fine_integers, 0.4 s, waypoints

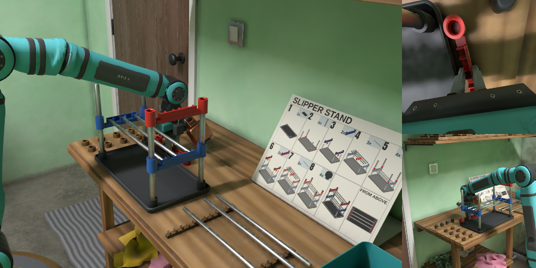R 659 202 26, 0 0 -100, 90 44 0, 17. Base. Camera 428 -1048 671, 23 88 -41, 97 -25 2
65948,20209,2608,16580,26651,19,1737,0,0,0

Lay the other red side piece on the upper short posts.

66084,20437,7954,16471,26733,-16,36,1,2,0
